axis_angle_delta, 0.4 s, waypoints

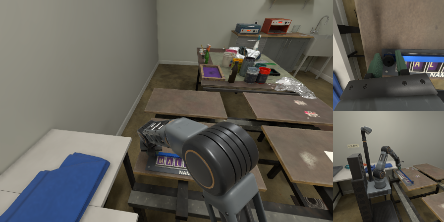R 447 312 49, 27 5 -96, 19 -98 1, 33. Base. Head 9 37. Camera 26 179 628, 78 12 -61, 15 -99 0

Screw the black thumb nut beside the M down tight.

position: -0.3 0.0 -0.3; rotation: -0.22 0.69 0.69 22.2
base: 0.0 0.0 0.0
head: -0.1 0.1
